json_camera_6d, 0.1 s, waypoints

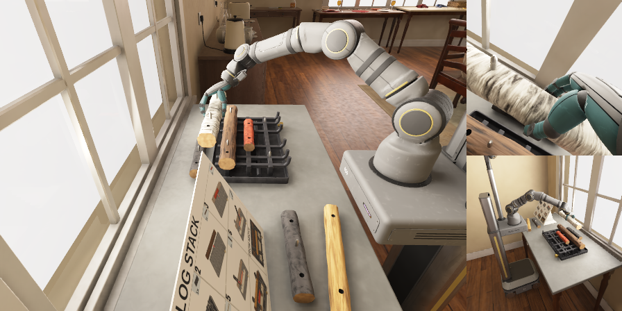R -67 -143 921, -2 97 25, -100 -3 5, 49, tips 12 8 105, 17 69 105, 3 69 106. Base. Camera 1373, -1 -83 -56
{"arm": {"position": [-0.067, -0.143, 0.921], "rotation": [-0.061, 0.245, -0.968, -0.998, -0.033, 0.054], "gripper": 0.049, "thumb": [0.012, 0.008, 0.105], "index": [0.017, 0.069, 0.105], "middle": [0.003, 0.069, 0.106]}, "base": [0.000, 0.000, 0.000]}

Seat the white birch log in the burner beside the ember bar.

{"arm": {"position": [0.017, -0.171, 0.963], "rotation": [-0.106, 0.242, -0.964, -0.994, -0.057, 0.095], "gripper": 0.035, "thumb": [0.014, 0.030, 0.101], "index": [0.017, 0.055, 0.103], "middle": [0.003, 0.061, 0.103]}, "base": [0.000, 0.001, 0.000]}
